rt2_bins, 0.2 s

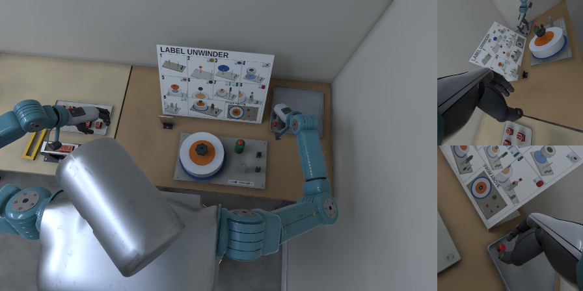R 509 -383 41, -1 0 -100, 93 37 0, 17, tips 16 24 124, 15 69 126, 6 43 74. L 356 257 203, 0 0 -100, -67 75 0, 43, tips 15 -18 124, 21 -76 126, 4 -75 126. Base. Camera 34 -185 1077, 32 3 -95, 10 -100 0

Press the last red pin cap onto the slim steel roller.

0 129 128 118 127 127 128 219 128 128 128 128 128 128 128 128 128 128 128 128 128 128 128 143 128 128 128 128 128 128 128 128 128 128 128 128
